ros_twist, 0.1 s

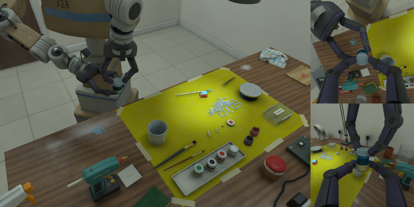R 425 282 962, 26 94 -21, 97 -26 1, 23, tips 0 -19 145, 0 20 146. L 430 294 1001, -5 -20 -98, -51 85 -15, 25, tips 0 21 145, 0 -21 146. Camera 923 525 1396, -71 -16 -68, -23 97 1

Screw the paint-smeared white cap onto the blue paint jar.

right_twist: {linear: {x: 0.000, y: 0.000, z: 0.000}, angular: {x: 0.00, y: 0.00, z: 0.00}}
right_gripper: {position: 0.008}
right_thumb: {thumb_x: 0.000, thumb_y: 0.000, thumb_z: 0.000}
right_index: {index_x: 0.000, index_y: 0.000, index_z: 0.000}
left_twist: {linear: {x: 0.003, y: 0.002, z: -0.009}, angular: {x: 0.07, y: 0.07, z: 0.57}}
left_gripper: {position: 0.010}
left_thumb: {thumb_x: 0.000, thumb_y: 0.000, thumb_z: 0.000}
left_index: {index_x: 0.000, index_y: 0.000, index_z: 0.000}
